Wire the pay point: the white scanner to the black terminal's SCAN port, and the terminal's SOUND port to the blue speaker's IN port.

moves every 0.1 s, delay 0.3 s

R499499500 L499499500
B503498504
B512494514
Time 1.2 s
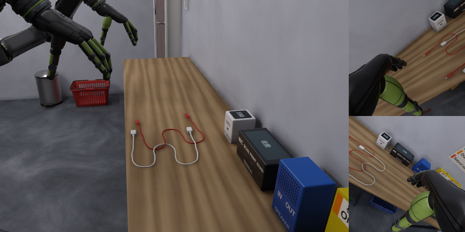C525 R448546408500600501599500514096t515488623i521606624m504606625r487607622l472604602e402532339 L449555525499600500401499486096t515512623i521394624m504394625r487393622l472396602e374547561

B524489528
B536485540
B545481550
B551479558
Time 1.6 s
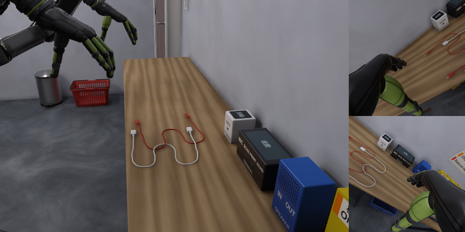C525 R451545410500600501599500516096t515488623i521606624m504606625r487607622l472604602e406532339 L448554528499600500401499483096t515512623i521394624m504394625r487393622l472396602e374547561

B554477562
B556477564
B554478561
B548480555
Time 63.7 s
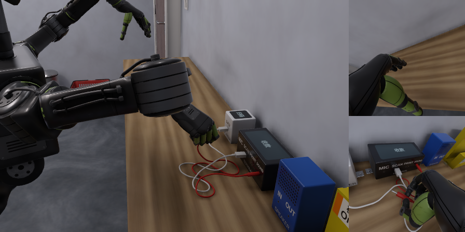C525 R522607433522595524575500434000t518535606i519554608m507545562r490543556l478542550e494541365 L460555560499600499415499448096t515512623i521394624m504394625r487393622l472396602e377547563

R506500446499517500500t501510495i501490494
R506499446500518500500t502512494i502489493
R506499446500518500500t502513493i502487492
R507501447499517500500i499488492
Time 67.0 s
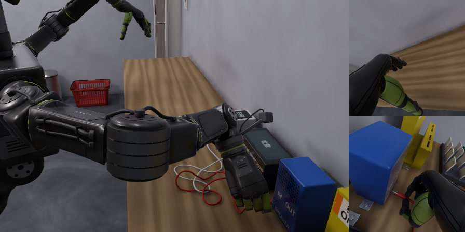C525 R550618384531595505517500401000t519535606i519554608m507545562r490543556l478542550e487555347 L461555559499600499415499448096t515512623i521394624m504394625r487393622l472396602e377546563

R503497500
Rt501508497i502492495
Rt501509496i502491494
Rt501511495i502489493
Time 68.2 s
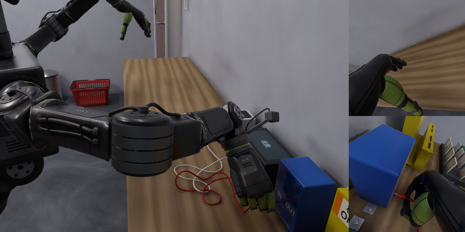C525 R553618384532595504512500401000t517535606i519554609m507545563r490543556l478542551e489554350 L461555560499600499415499448096t515512623i521394624m504394625r487393622l472396602e377546563

R510498501500502499500
R510498501
hold
hold
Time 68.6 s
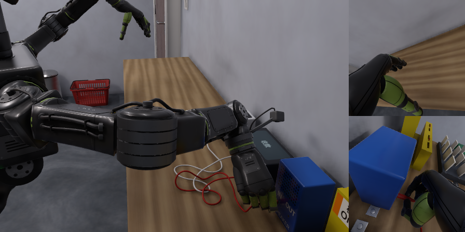C525 R554618384531595502508500400000t515536606i519554609m507545562r490543556l478542551e490554352 L460554560499600499415499448096t515512623i521394624m504394625r487393622l472396602e377546563

R503498500500499499500
R500498500500497499500
R497499499500495500500
R495499499500495500500
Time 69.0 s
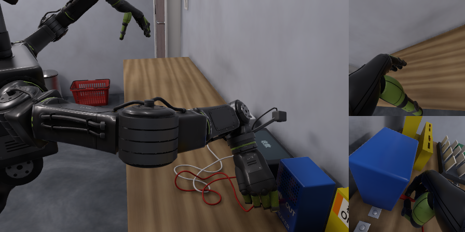C525 R555618384532595502507500400000t515536606i519554609m507545562r490543556l478542551e491554353 L460554560499600499415499448096t515512623i521394624m504394625r487393622l472396602e377546563

hold
Rt503518489i504482487r500500499l500500499
Rt502518489i504483488
Rt502520487i504481486
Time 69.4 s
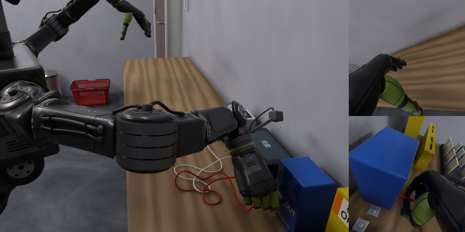C525 R554618384532595504513500401000t517536606i519554609m507545562r490543556l478542551e489554350 L461555560499600499415499448096t515512623i521394624m504394625r487393622l472396602e377546563

Rt502517490i504484489
Rt500506497i501494497
R498498499t500499500i500501500
Rt500496500i500503500
R499499500t500494501i499505499
Rt500490501i499513499m500499505r500497503l500499503
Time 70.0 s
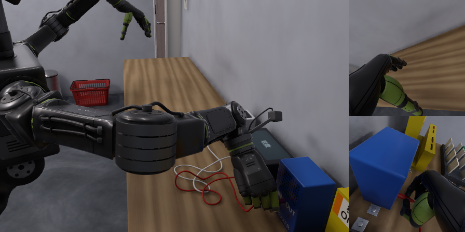C525 R554618384532595504513499401000t517535607i519554609m507545562r490543555l478542550e489554350 L461555559499600499415499448096t515512623i521394624m504394625r487393622l472396602e377546563

Rt500493501i499511499m500498507r500498506l501497504
Rt500499499i499506500m500499508r500499505l500499505
Rm500500506r500499507l501499503
R498497500t499495499i499506500m500500505
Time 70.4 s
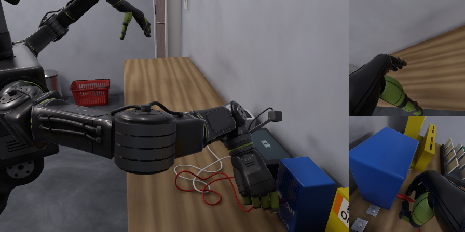C525 R554618384532595504513499401012t517527608i518563608m507544565r490542557l478541551e489554350 L461555560499600499415499448096t515512623i521394624m504394625r487393622l472396602e377546563

R493490499t498488502i498513501r500499505l500500502
R486481497500499500500r500500502l500500502
R479473490500496500500
R474470483500492500500t500497500l500500502
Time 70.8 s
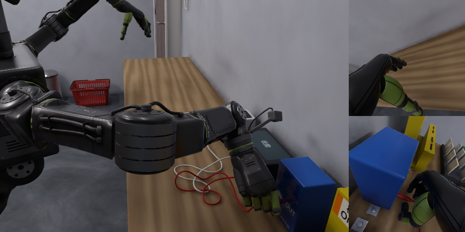C525 R554617384532595504513499401017t517524607i517569608m507543573r490540564l479540556e489554349 L461555560499600499415499448096t515512623i521394624m504394625r487393622l472396602e377546563

R473472476501485501500
R475475473500478501500
R477478473500474500500l501500501
R477479473500473500500
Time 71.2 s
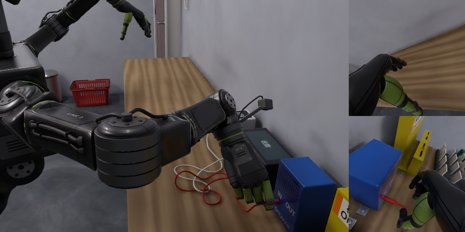C525 R545606379532595507522500403032t516515609i515579609m507543574r490540566l478540558e478557336 L461555560499600499415499448096t515512623i521394624m504394625r487393622l472396602e377546563

R477479473500473500500e454543479
R478479474500475500500l500499501e458542486
R482484480500480500500
R487488486499485500500
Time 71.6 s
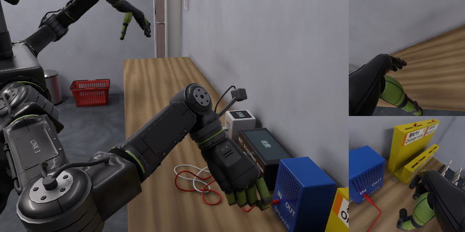C525 R535596367526595518557500418032t516514608i515579609m507543574r490540566l479540559e457573322 L461555559499600499415499448096t515512623i521394624m504394625r487393622l472396602e377547563

R493494493499492500500
R498497498
hold
hold
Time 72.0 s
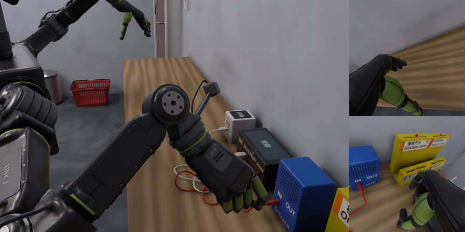C525 R528590359521595524577499436032t516514608i515579609m507543574r490540566l478539560e447582320 L460554559499600500415499448096t515512623i521394624m504394625r487393622l472396602e377546563

hold
R499499500
hold
hold
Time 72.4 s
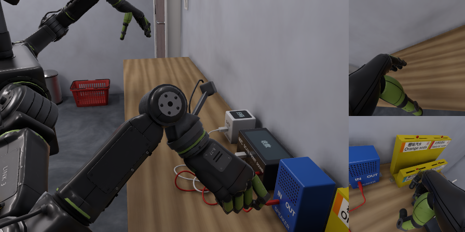C525 R528590359521595524577499437032t516514608i515579609m507543574r490540566l478539560e447582320 L461555559499600499415499448096t515512623i521394624m504394625r487393622l472396602e377546563

hold
hold
hold
hold
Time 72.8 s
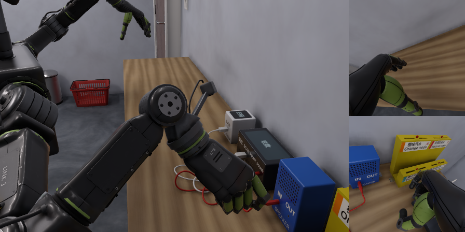C525 R528590359521595524577499437032t516514608i515579609m507543574r490540566l478539560e447582320 L461555559499600499415499448096t515512623i521394624m504394625r487393622l472396602e377546563

hold
hold
hold
hold
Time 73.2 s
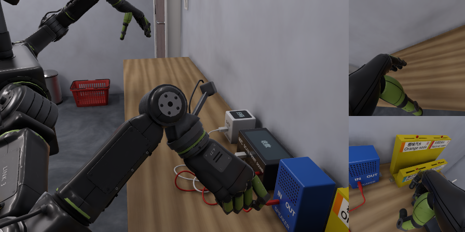C525 R528590359521595524577499437032t516514608i515579609m507543574r490540566l478539560e447582320 L461555559499600499415499448096t515512623i521394624m504394625r487393622l472396602e377546563

done
